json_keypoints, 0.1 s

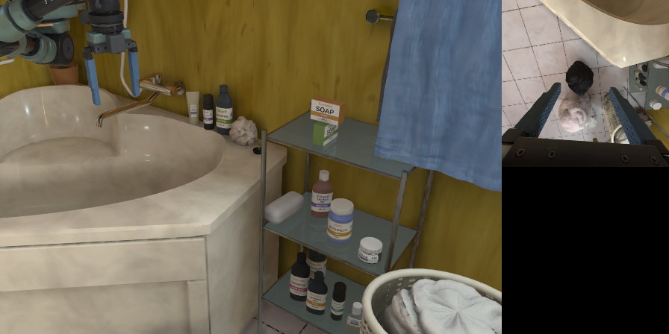R 495 -15 543, 0 0 -100, 0 100 0, 80. Camera 1425 -414 884, -67 57 -47, 64 77 1
{"arm": {"points": [495.1, -15.0, 663.4, 495.2, -65.1, 543.4, 495.2, 34.9, 543.3]}}

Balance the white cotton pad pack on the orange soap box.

{"arm": {"points": [495.3, -15.0, 643.4, 495.2, -65.0, 523.4, 495.2, 35.0, 523.4]}}
